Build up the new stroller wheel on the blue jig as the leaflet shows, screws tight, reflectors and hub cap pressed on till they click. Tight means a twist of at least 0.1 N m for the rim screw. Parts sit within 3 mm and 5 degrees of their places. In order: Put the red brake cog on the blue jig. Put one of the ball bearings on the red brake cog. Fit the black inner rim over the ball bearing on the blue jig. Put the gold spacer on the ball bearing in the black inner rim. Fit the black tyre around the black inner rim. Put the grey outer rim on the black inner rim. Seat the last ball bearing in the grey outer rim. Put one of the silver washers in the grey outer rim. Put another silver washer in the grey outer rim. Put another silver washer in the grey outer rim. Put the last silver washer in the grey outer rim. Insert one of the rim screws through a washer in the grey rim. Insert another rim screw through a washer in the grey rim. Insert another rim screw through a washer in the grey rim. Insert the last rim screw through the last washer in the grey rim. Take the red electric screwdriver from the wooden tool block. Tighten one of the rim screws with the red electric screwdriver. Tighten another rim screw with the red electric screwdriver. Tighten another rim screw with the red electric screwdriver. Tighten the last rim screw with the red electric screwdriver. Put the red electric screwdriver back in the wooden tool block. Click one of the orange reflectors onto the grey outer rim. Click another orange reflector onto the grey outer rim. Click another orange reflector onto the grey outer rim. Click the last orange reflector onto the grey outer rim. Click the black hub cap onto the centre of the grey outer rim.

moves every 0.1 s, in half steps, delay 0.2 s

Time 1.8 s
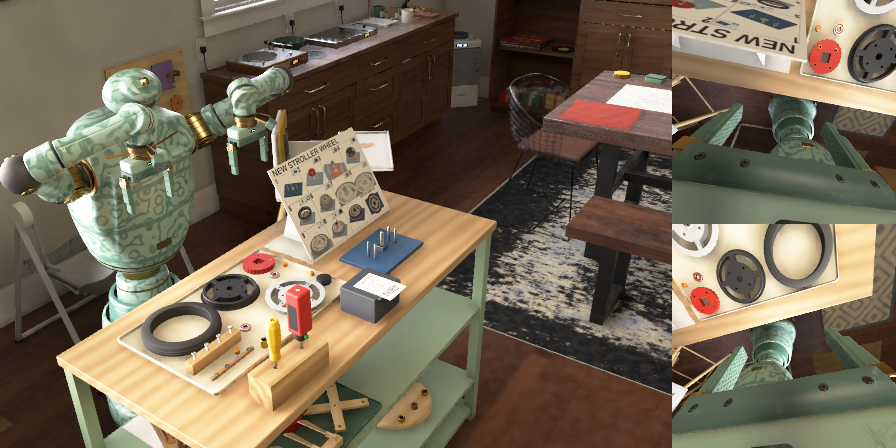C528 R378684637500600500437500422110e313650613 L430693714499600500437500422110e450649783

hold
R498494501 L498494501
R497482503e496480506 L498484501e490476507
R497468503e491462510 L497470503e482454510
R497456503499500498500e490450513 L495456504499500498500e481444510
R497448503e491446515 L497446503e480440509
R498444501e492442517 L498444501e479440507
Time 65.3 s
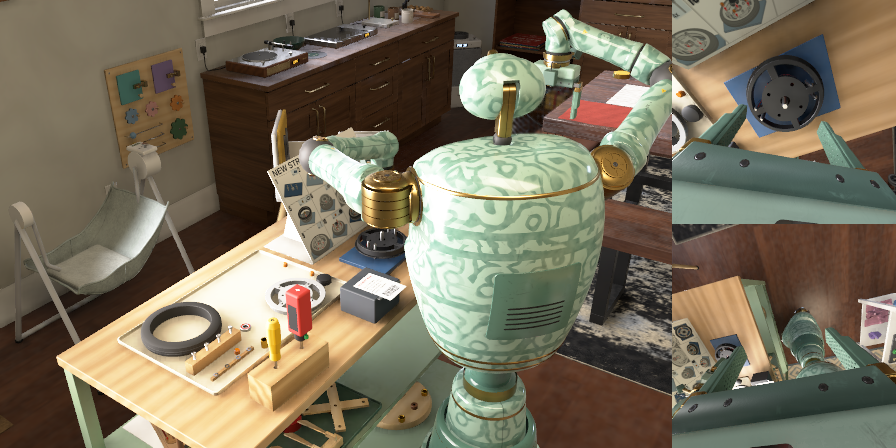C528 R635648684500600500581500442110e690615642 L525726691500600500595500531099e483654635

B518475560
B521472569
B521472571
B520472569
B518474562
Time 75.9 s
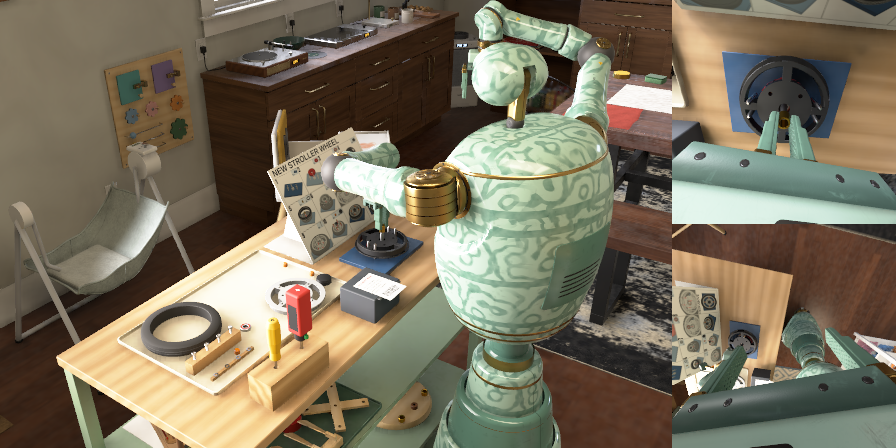C528 R601648719500600500598500478110e668615702 L527736692500600500571501571016e497662629

L500512500502500499500
L500510500
L502510499
L500512500
L500510500
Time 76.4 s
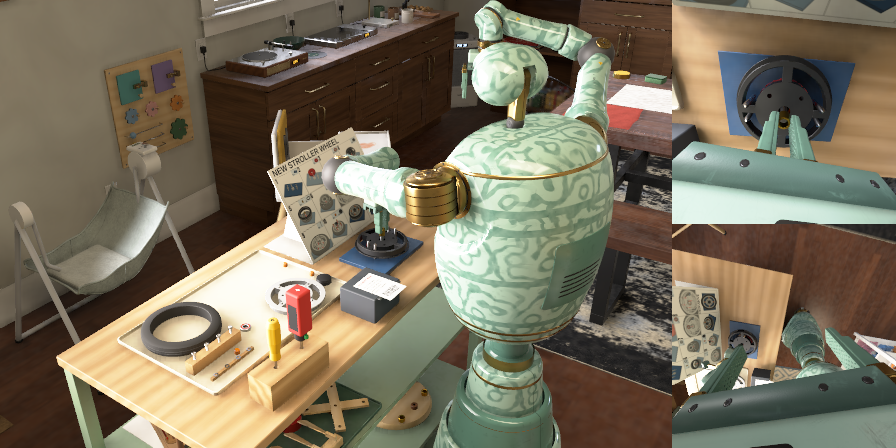C528 R601648719500600500598500478110e668615702 L527739692500600500570500571016e497664629

L500510500
L500510500
L502512499
L502512499
L500510500
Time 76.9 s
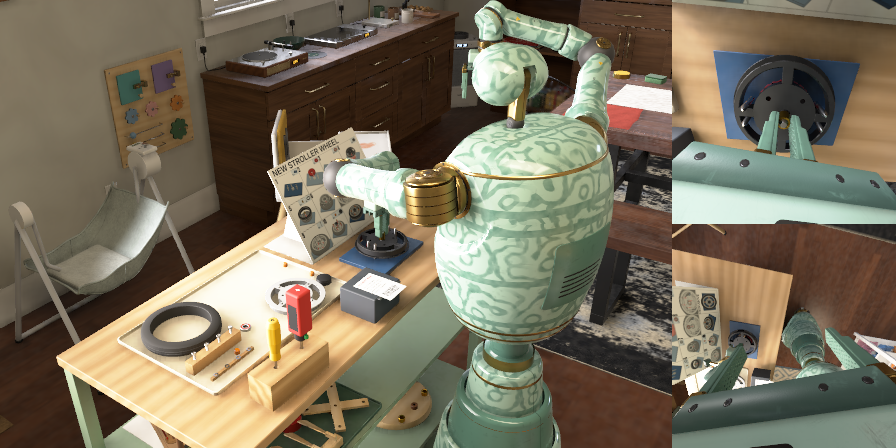C528 R601648719500600500598500478110e668615702 L527742692500600500571500571016e498666629

L500510500
L500510500
L500508500
hold
hold
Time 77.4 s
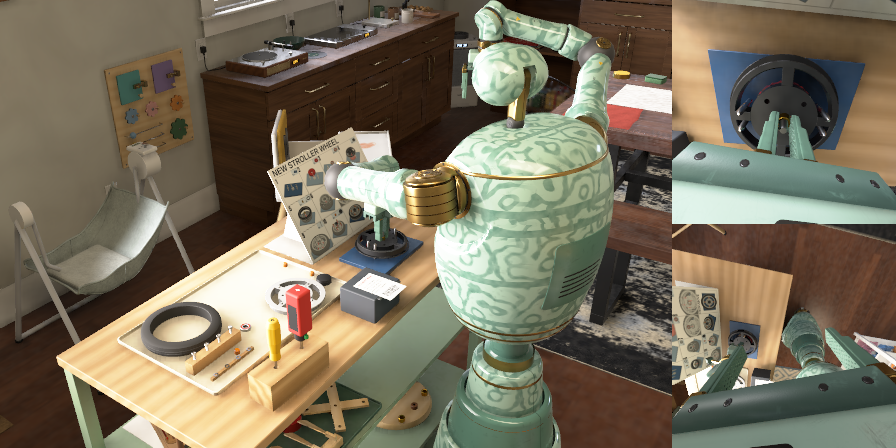C528 R601648719500600500598500478110e668615702 L527744692500600500571500571016e499668629

L500500500
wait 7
L500500500500500500510
hold
hold
hold
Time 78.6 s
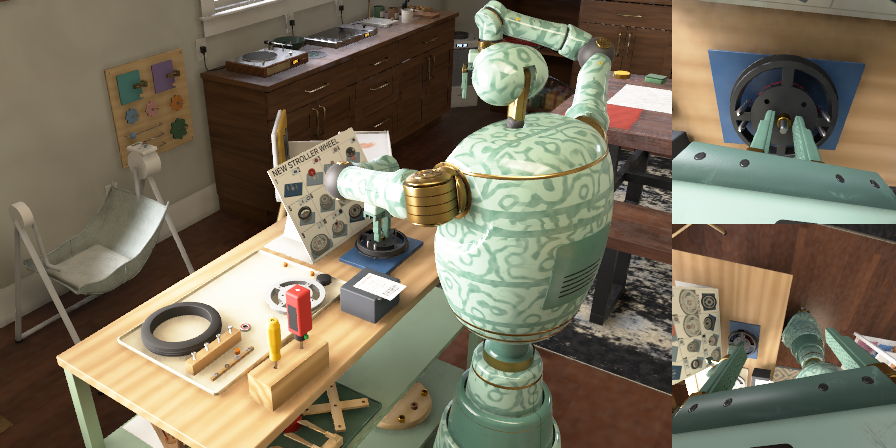C528 R601648719500600500598500478110e668615702 L527745693500600500571500571026e499668629

L501492497
L499466498
L494440496
L474432480500502500500
L449444463500506500503
L427466446499508498500
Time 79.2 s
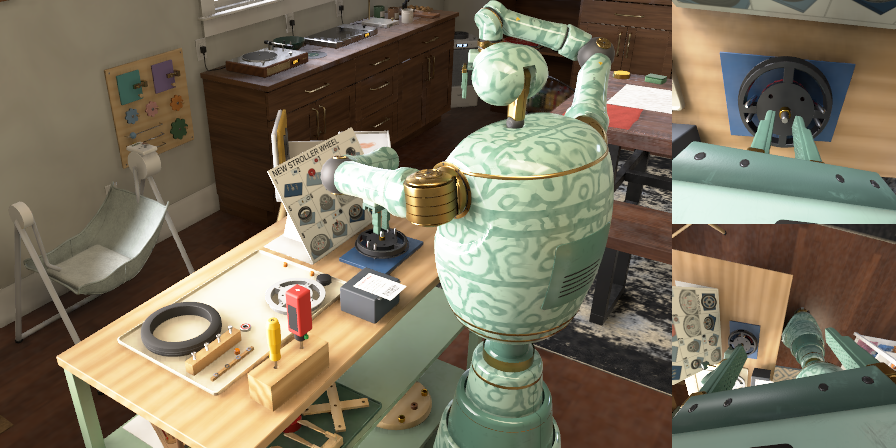C528 R601648719500600500598500478110e668615702 L525734691499600501571500570026e494661627

L415490438497508499500
L411500433498508501500
L411502433498510501503
L408502432498510501500
L408502432497508499500
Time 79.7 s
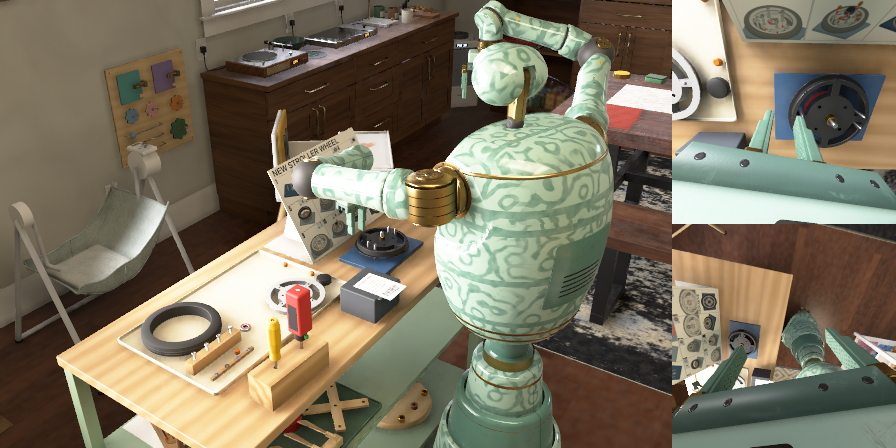C528 R601648719500600500598500478110e668615702 L501730673500600501577500564032e477658609

L408502432499508498500
L408502432500508500504
L411502433498510501500
L411500433498510501500
L411500433498508501500
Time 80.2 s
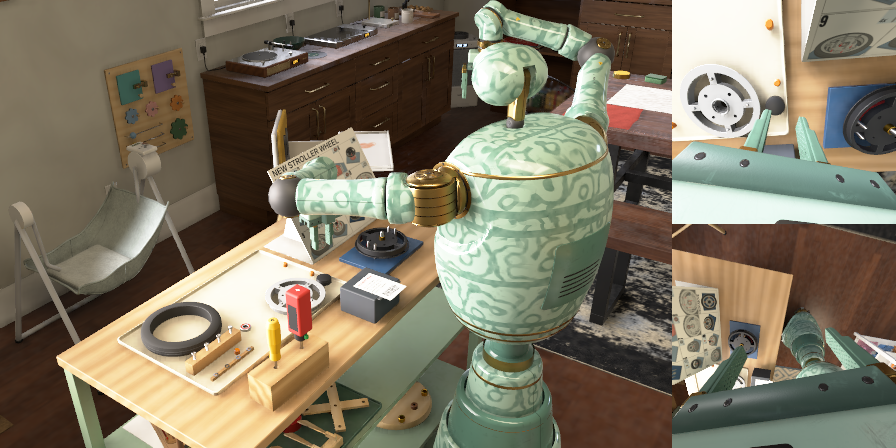C528 R601648719500600500598500478110e668615702 L477731655500600500582500557036e468659587

L411500433500508500503
L409502434500508500500
L412502435498508501500
L412500435498508501500
L411500433500510500504
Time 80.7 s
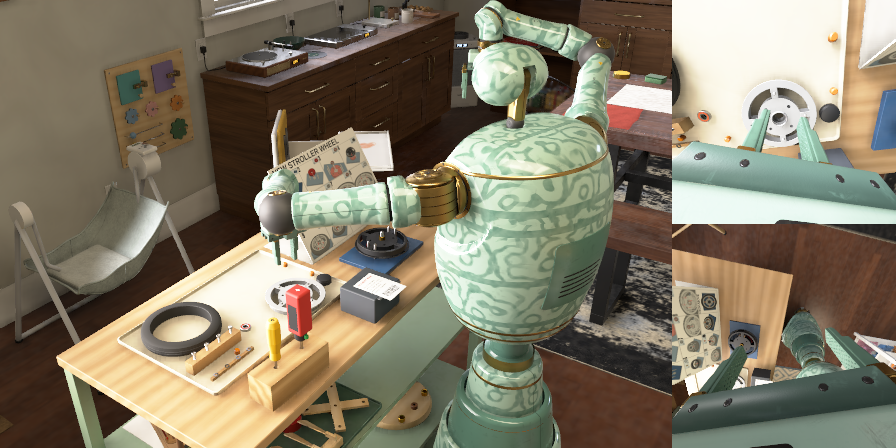C528 R601648719500600500598500478110e668615702 L455731639500600500586500551039e465659569

L412500435500510500500
L408500432498508501500
L411502433499508503500
L412506435501510502503e502498484
L418518439500510500500
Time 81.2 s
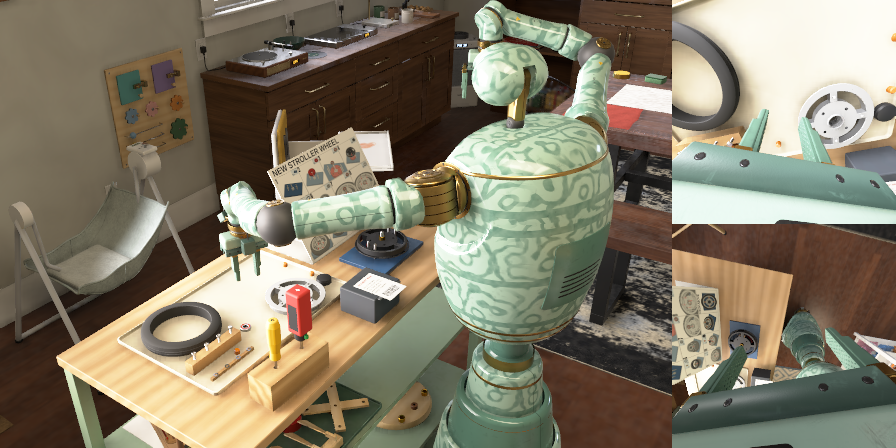C528 R601648719500600500598500478110e668615702 L431732621500600500590500543043e465659560

L428534448500508500500
L454548468
L479550485
L494532496499500503500
hold
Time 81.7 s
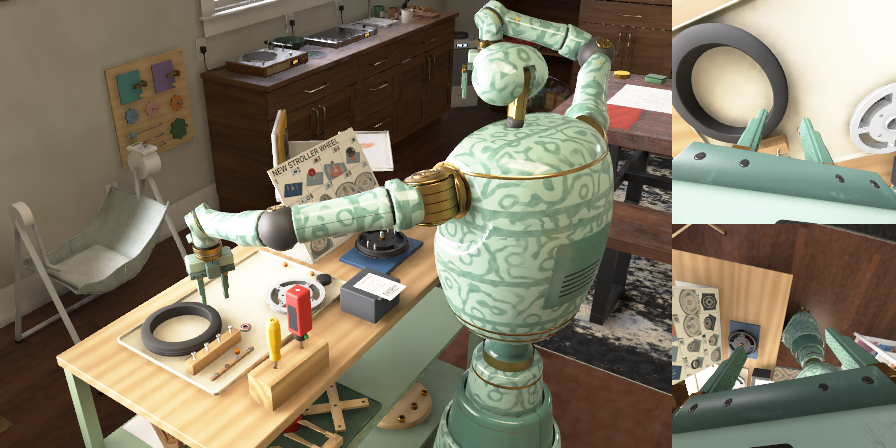C528 R601648719500600500598500478110e668615702 L416742610501600500592499538046e466664563

hold
hold
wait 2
L503500501
hold
hold
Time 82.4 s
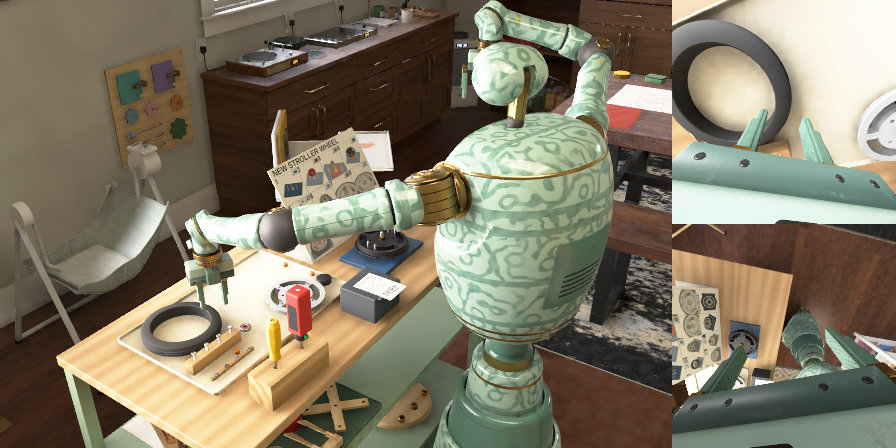C528 R601648719500600500598500478110e668615702 L416743610500600500592500538046e466664563

hold
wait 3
L500516496
L501534491
L500540494
L499534498
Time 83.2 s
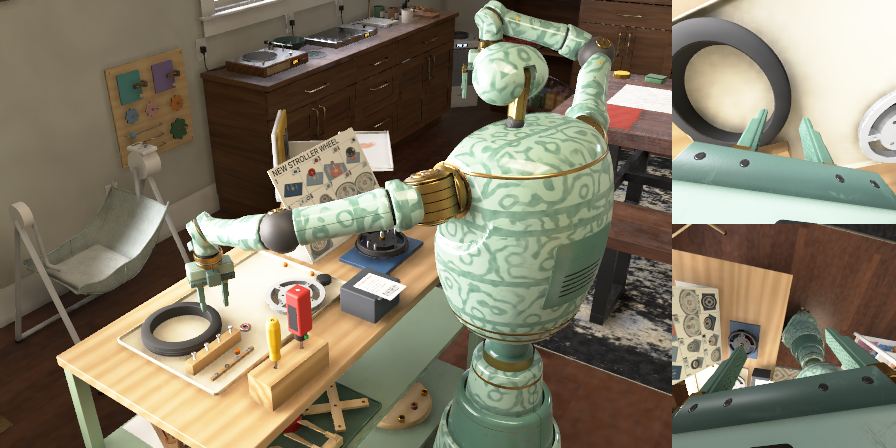C528 R601648719500600500598500478110e668615702 L416748609500600500592500538046e466666564

L500522500
hold
hold
L502498499501500502460
L502498499500500500460
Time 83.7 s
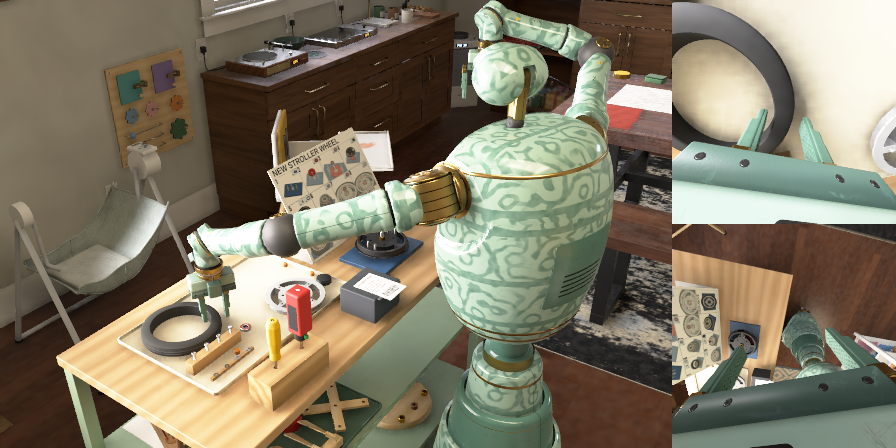C528 R601648719500600500598500478110e668615702 L416752609500600500592500538046e467669566

L500498500500500500462
hold
hold
hold
L500466500
L500430500
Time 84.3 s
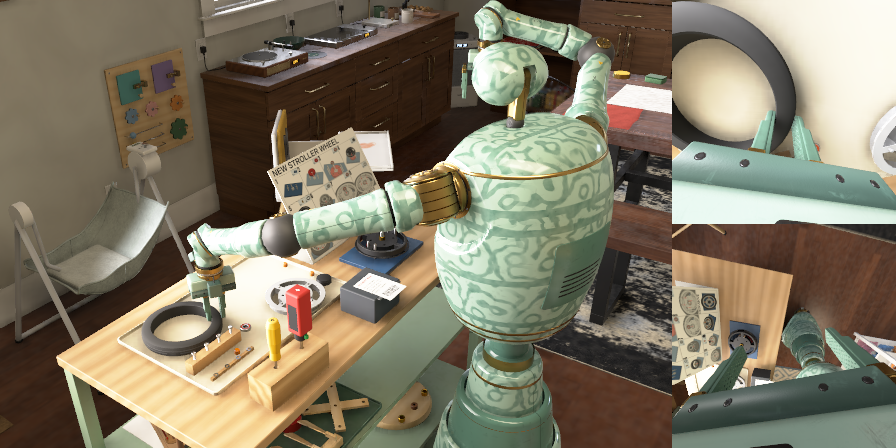C528 R601648719500600500598500478110e668615702 L416751609500600500592500539025e467668565

L502402499
L510390502
L531396513500504500500e495452467
L556414529500506500500
L578444541500510500500
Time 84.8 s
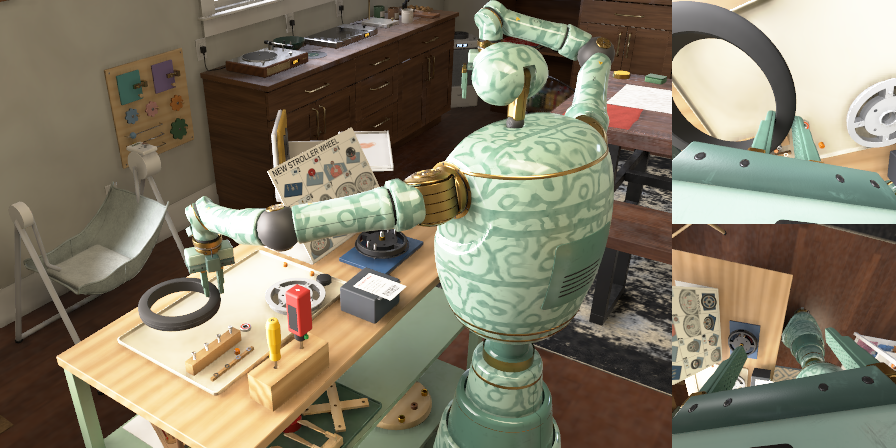C528 R601648719500600500598500478110e668615702 L419728611500600501593500538025e465658557

L594464547500512500500
L602478550499512498500
L602480552499512498500
L602480552500512500500
L602480552500512500500
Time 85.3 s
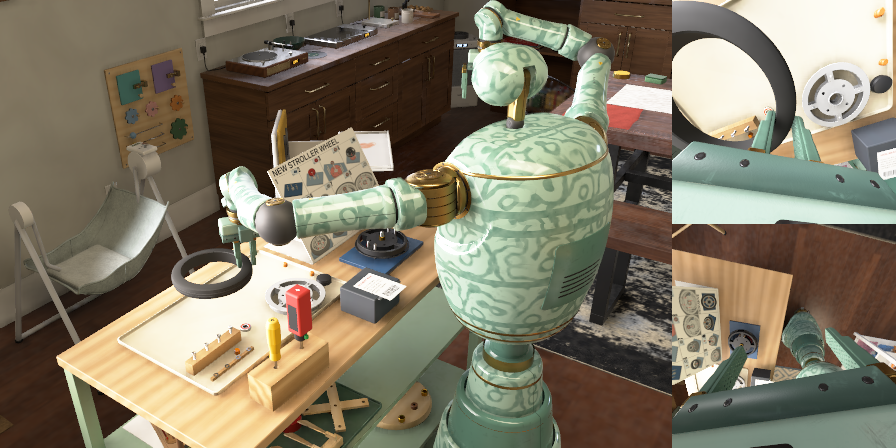C528 R601648719500600500598500478110e668615702 L445718624500600500596500528025e465654555

L602480552500512500500
L602480552500512500500e496486547
L605480553500512500500
L602480552500512500500
L602480550500512500500
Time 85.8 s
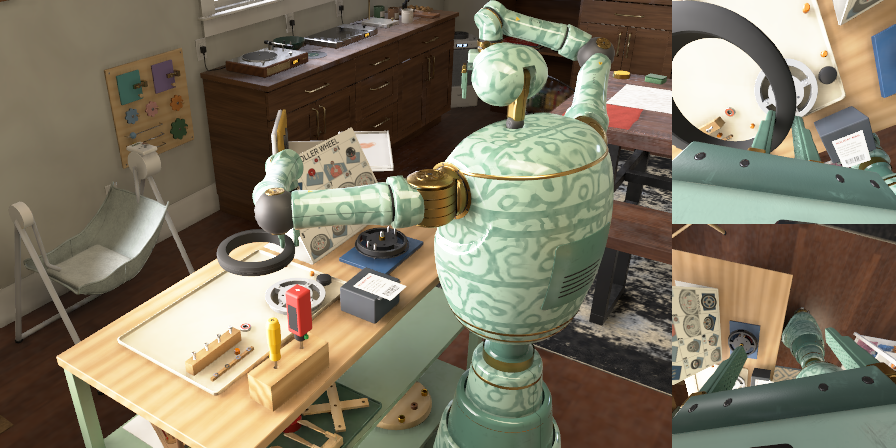C528 R601648719500600500598500478110e668615702 L472713639500600500598500518025e464652565

L602480550501512502500
L600480551501512502500
L600482551500514500500
L601488553500512500500
L599494554501512502500
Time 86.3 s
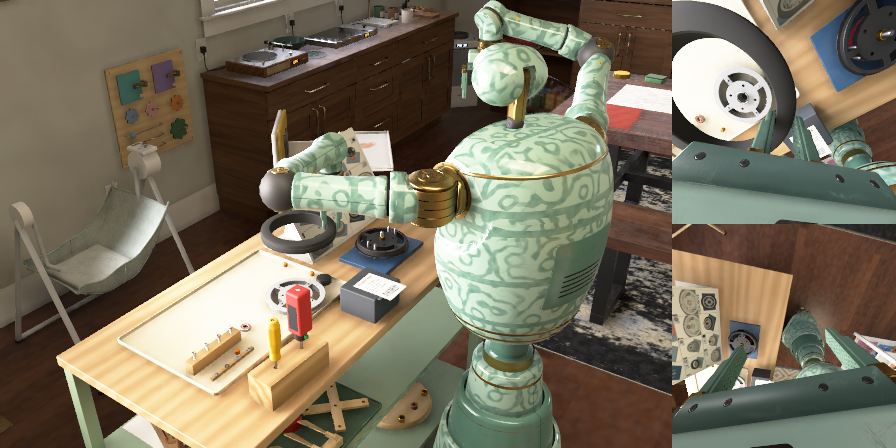C528 R601648719500600500598500478110e668615702 L499709653500600500600500507025e467649585

L598506556503512501500
L592518559502512499500
L589534560500512500500
L582544561501512502500
L580550562503512501500
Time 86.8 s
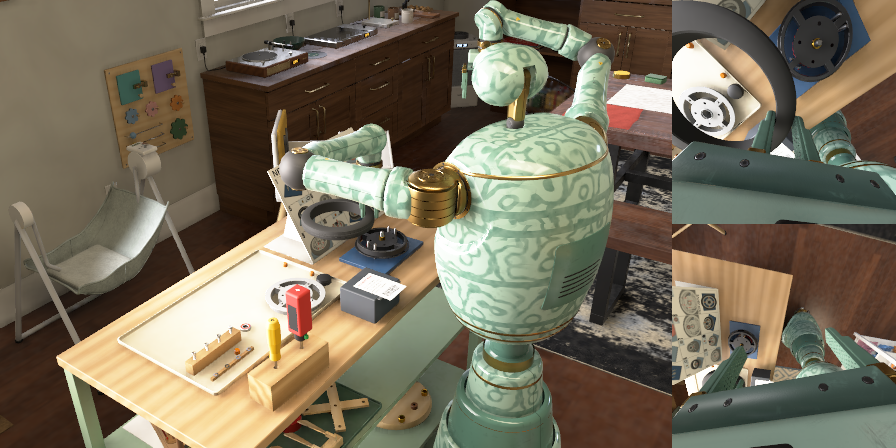C528 R601648719500600500598500478110e668615702 L524714669500600499600500496025e477650610

L579552562503510501500
L578552560503510501500
L577550559503510501500
L564542549503508501500
L546532537503506501500
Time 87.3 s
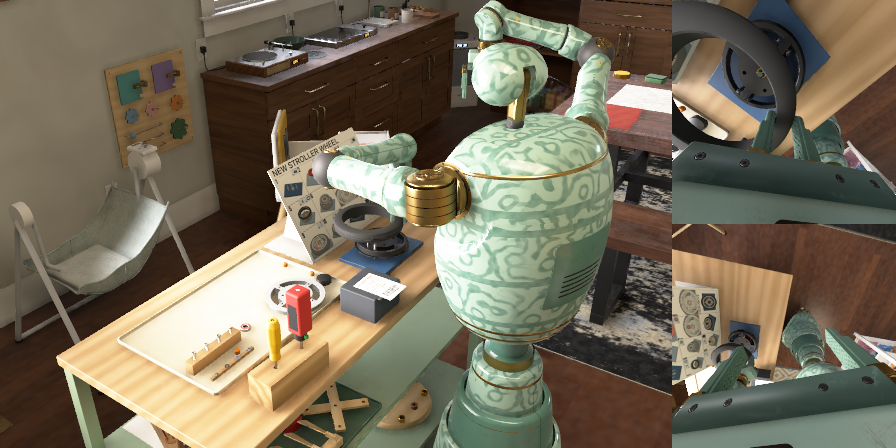C528 R601648719500600500598500478110e668615702 L543727683501600499599499487025e496660629

L524516520503504501500
L507504506
hold
hold
hold
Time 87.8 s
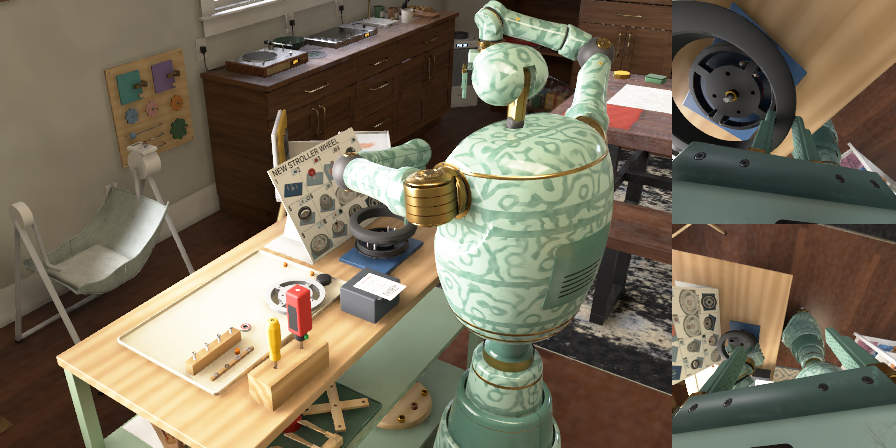C528 R601648719500600500598500478110e668615702 L549731689501600500599499484025e503664633

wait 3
L500498500500500504500
hold
L500496500501500502500
hold
L499498498
